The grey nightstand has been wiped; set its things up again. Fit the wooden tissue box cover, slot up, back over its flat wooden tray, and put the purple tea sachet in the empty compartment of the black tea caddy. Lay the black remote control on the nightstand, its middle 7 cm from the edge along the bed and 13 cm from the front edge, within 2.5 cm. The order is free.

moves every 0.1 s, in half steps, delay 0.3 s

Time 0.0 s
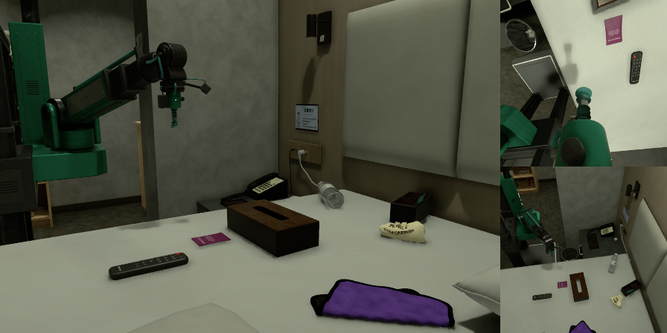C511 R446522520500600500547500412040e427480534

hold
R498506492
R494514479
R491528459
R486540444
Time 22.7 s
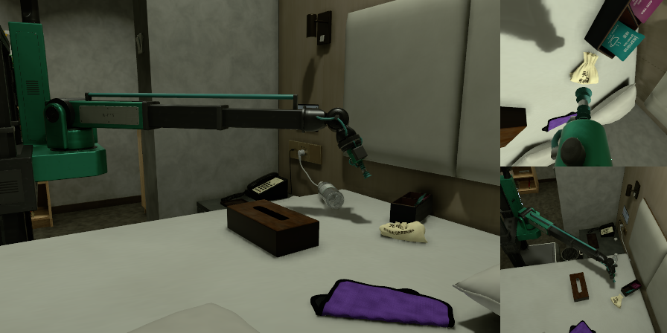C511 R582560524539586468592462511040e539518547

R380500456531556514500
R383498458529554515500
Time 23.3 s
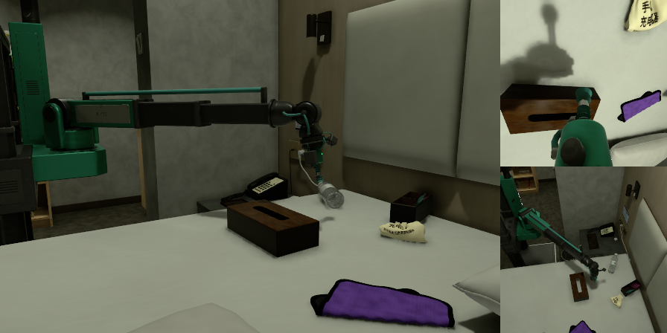C511 R544560510515598488580481443040e514513527

R392500461509524510500
R410502467504514505500
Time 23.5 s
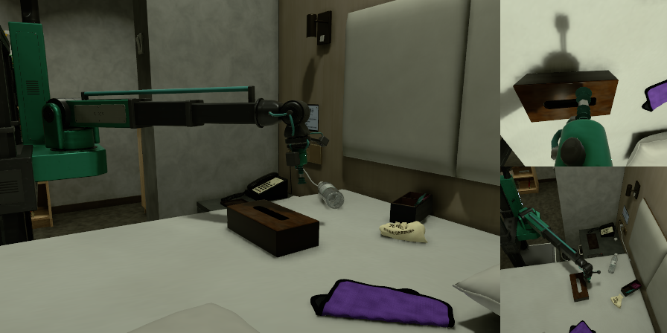C511 R531560505508599493568490428040e505512520

R442512479
R472520489
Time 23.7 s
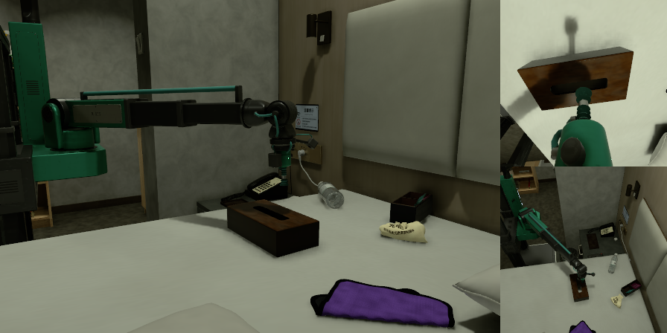C511 R519560501502600498558497419040e496512514

R493518496
R498510499
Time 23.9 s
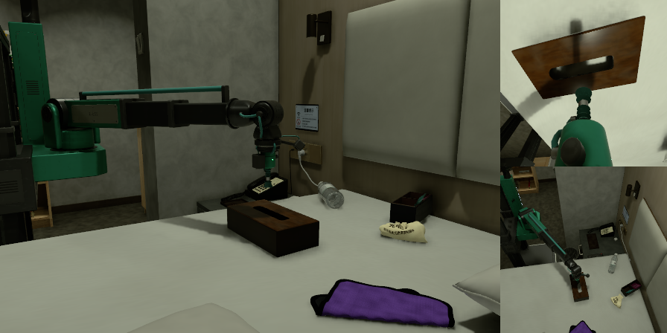C511 R509560497500600500553500415040e487512511

hold
hold
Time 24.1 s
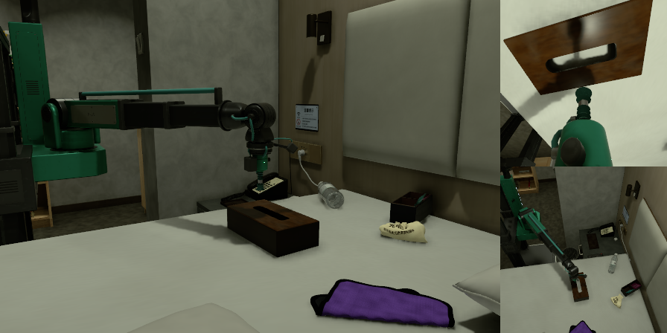C511 R505562496500600500553500415040e484514510

hold
R500512500502500501460
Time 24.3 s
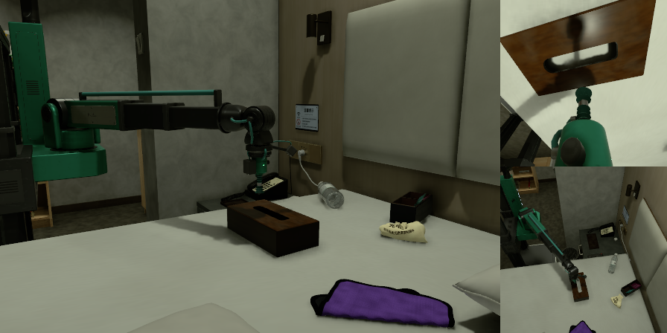C511 R505563496500600500553500415040e484515510

R500526500
R502542499
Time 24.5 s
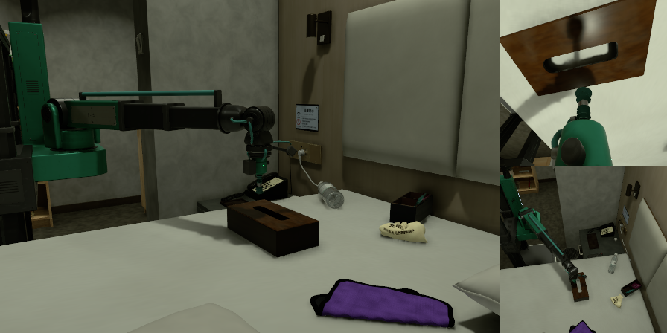C511 R505564496500600499553500415040e484515510

R502552499
R500552500
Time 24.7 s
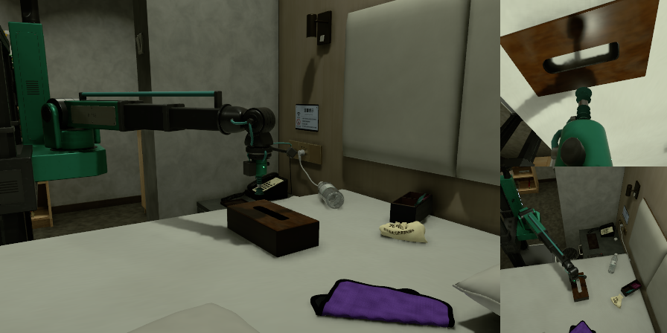C511 R505565496499600501553501415040e484516509

R500544500
R500530500
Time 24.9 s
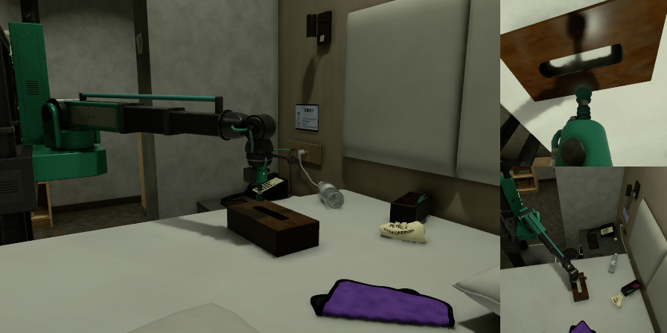C511 R505570496499600501553501415000e484520509

R500522500
hold
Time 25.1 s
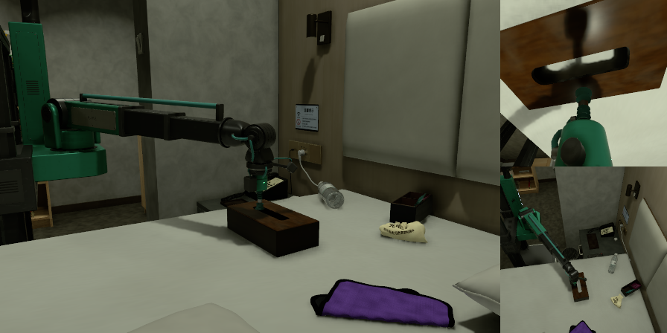C511 R505576496499600501553501415000e484525509

hold
hold
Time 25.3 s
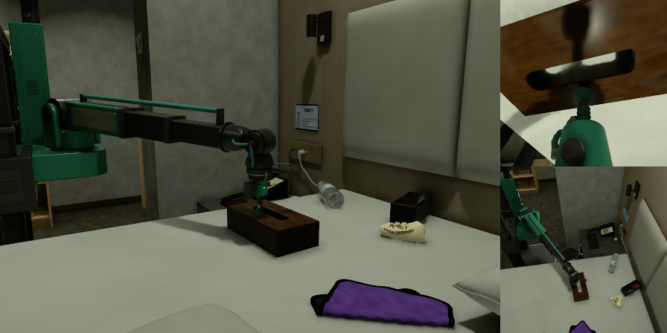C511 R505579496499600501553501415000e484528509

R501502502
R501492502
R501476502
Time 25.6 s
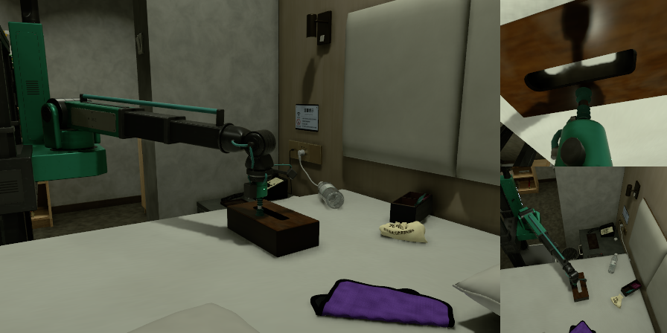C511 R505579496500600500553501415000e484529509

R500454500
R500442500
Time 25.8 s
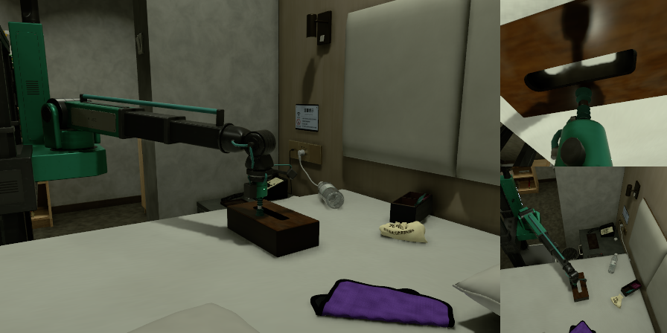C511 R505579496500600500553501415000e484529509

R500446500
R500460500
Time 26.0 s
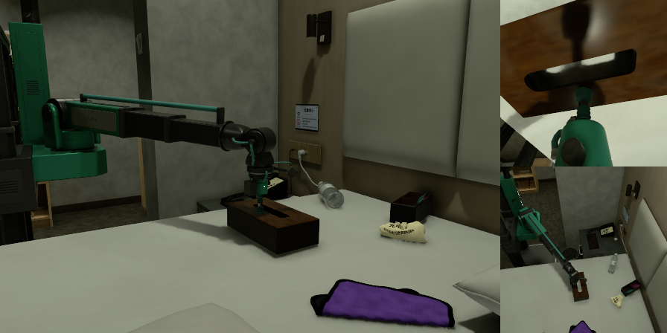C511 R505576496499600500553501415000e484527509

R500478500
hold
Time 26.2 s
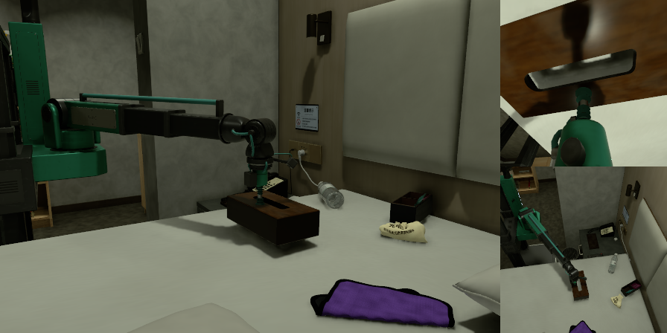C511 R505570496499600500553501415000e484522509

hold
hold
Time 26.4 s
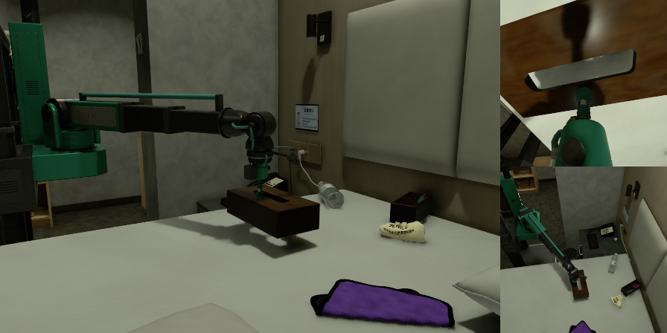C511 R505567496499600500553501415000e484518509

R497498518
R494496537
R491494565
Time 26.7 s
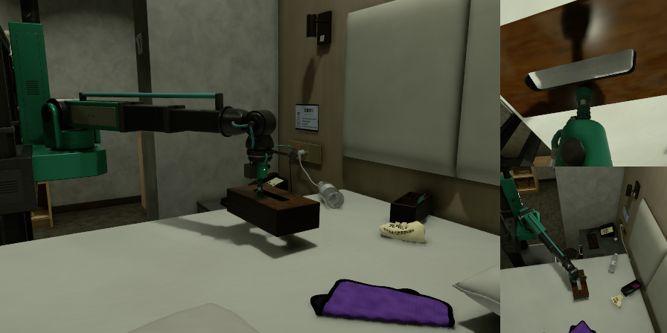C511 R505566496499600500553501415000e484517509

R488494584501500498500
R486494601
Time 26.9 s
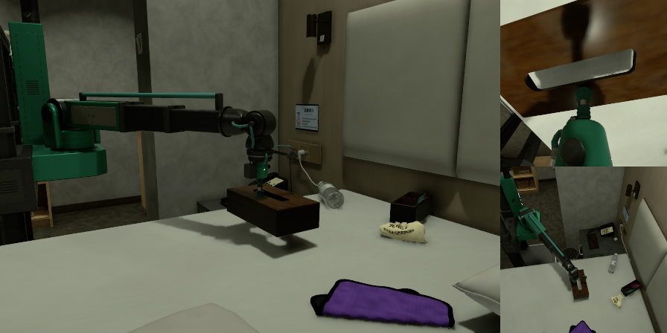C511 R505566497499600500553501415000e484517510

R484494608
R485494612500502500500
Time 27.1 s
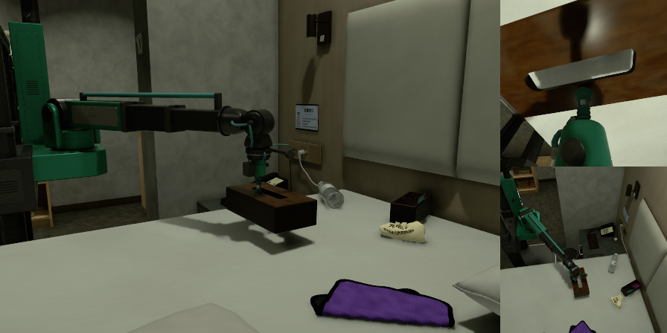C511 R504566503499600500553501415000e483517516

R485492610
R486492608
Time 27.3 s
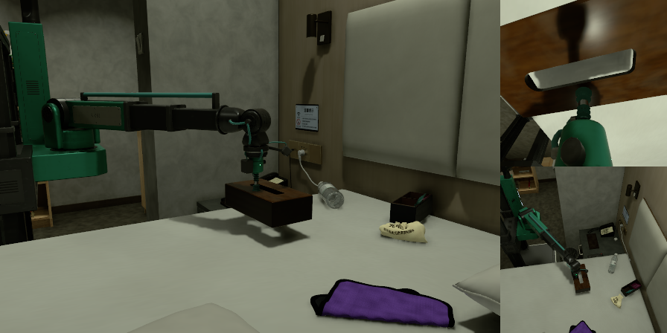C511 R503566514500600501553500415000e481517526

R486494608
R485494612501502498500
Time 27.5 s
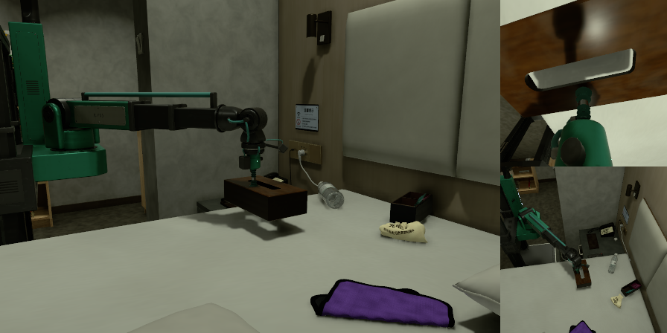C511 R501565526500600500552500415000e478517537

R483494612
R484494608
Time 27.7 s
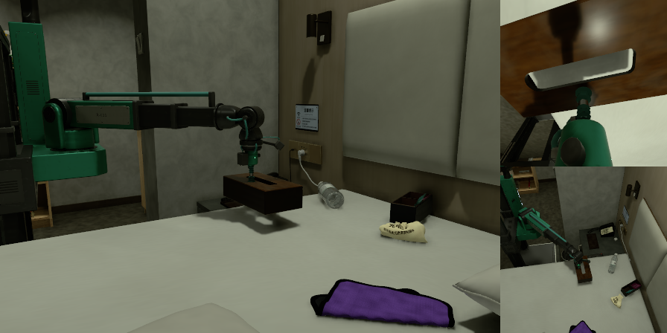C511 R499564538500600500552500415000e476516547

R485496610502500499500
R485496612502502499500
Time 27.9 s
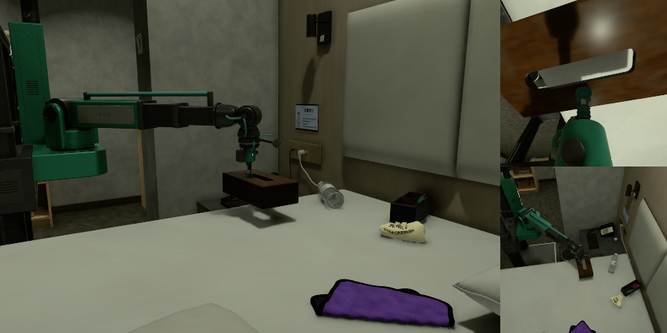C511 R498564550500600500552500414000e474516558

R487496610
R485498612
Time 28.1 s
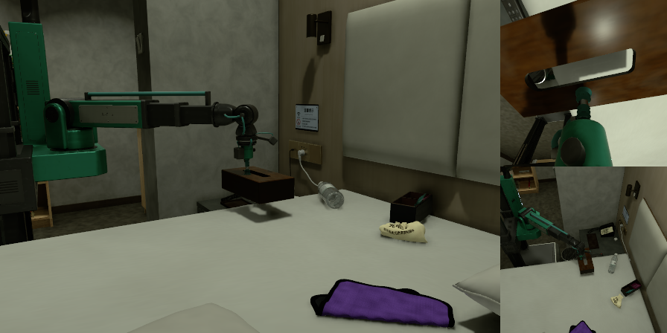C511 R496564561501600500551500414000e472515568

R485500612501502498500
R485502610
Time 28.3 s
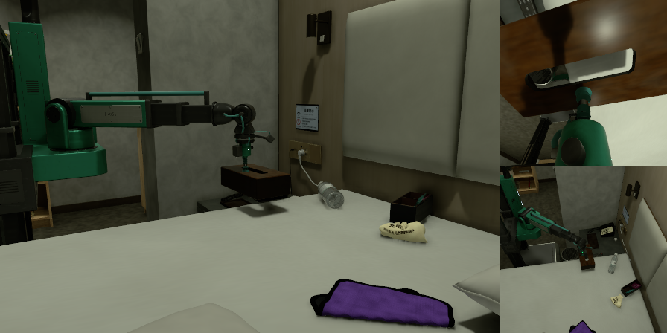C511 R494564573500600500551500414000e470515578

R484504608
R485508610502502499500
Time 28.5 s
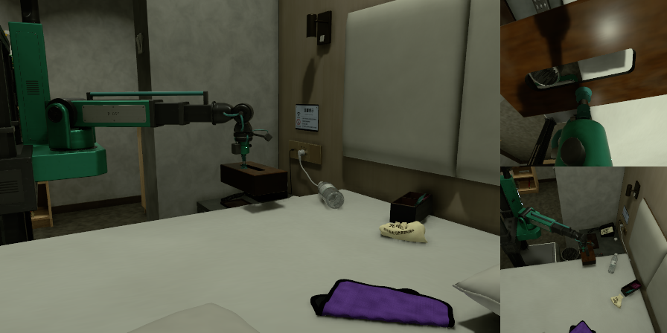C511 R493564585500600500550500414000e468515588

R486514608
R488526607
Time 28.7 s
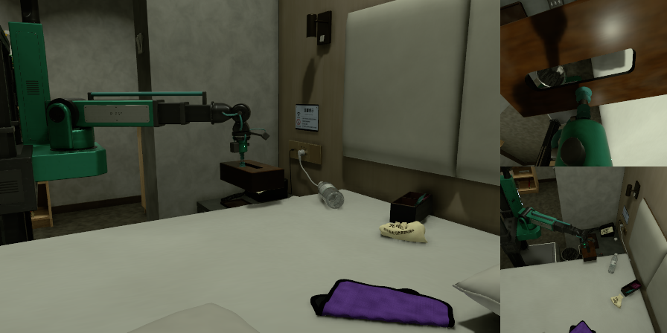C511 R491564597501600500549500413000e466516598

R486536601
R487546597
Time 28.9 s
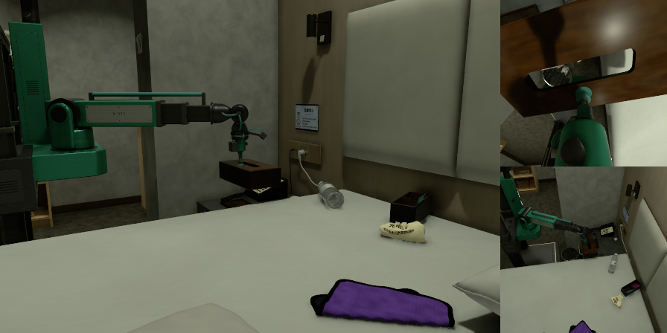C511 R490565609501600500549500413000e464516608

R487552595501502498500
R488556591
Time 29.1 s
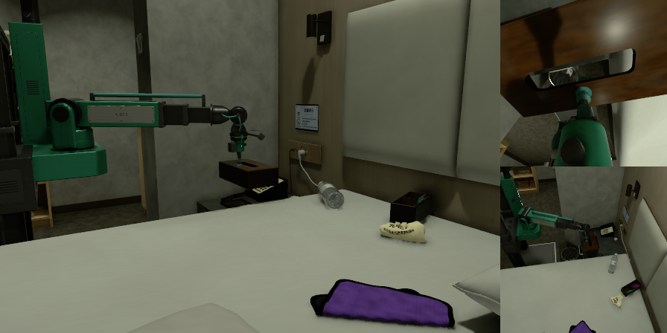C511 R488568621501600501549500413000e463519618

R488558592
R488558592502500499500
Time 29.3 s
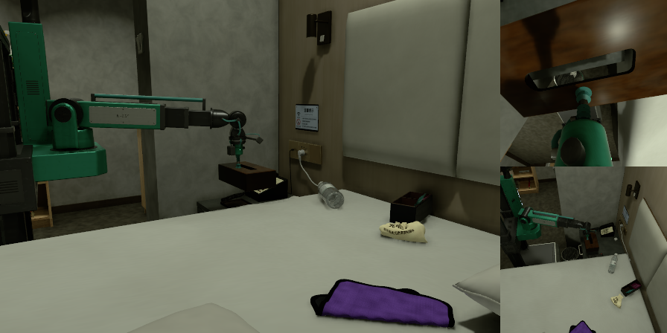C511 R487573632501600501549500413000e461523627

R488558591
R489556580
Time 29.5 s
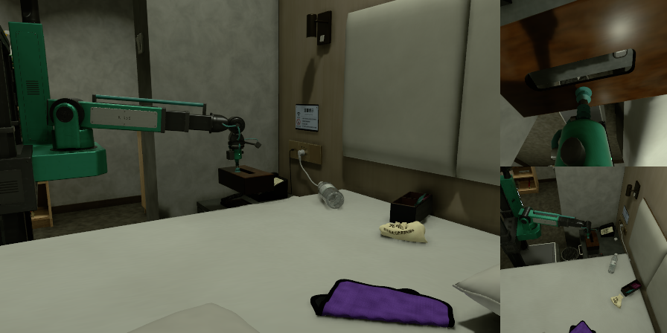C511 R485579641502600501548500412000e460528635

R492556569
R495548541
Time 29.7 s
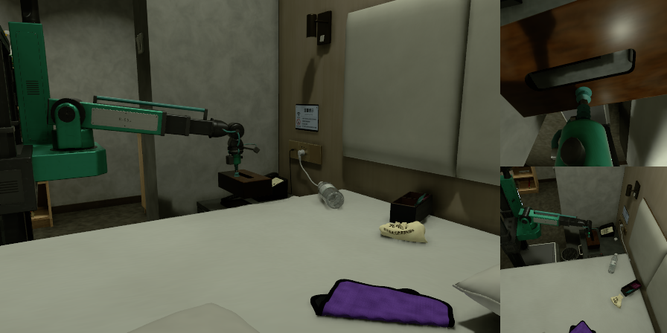C511 R484586652502600501548500412000e459534644

R498536515
R498520501
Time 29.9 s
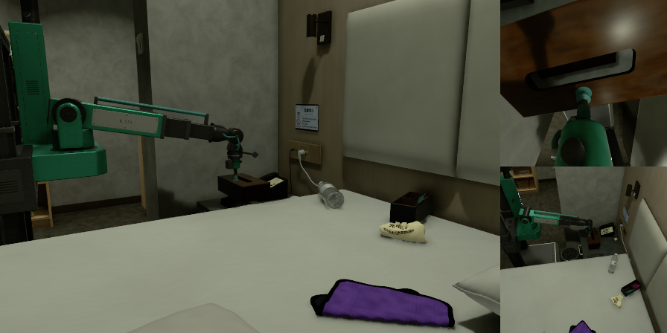C511 R483593661502600501548500412000e459540652

R499508498
hold
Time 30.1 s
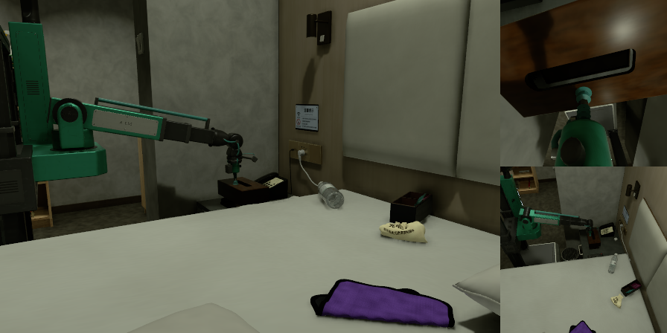C511 R482598666502600501548500412000e459545656

hold
hold
